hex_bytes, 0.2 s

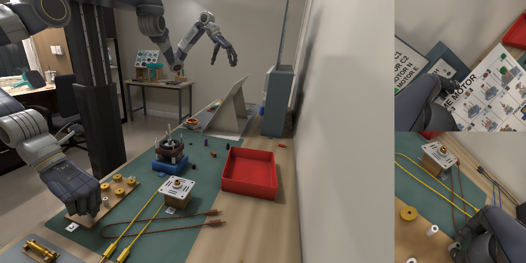R -255 367 365, 0 100 0, 94 0 -33, 2, tips 15 34 124, 16 57 126, 7 45 63, -10 43 56, -22 41 51. L 130 69 1076, 0 100 0, -81 0 58, 96, tips 15 12 123, 21 -106 124, 4 -106 125, -13 -107 122, -28 -104 102. Base. Camera 1202, 1 39 92, 100 -2 0

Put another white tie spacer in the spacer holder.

8127FD77F800800800F397FE7C98077FD835808800800800800800800800800800800800800800800800000800800800800800800800800800800800800800800800800800800
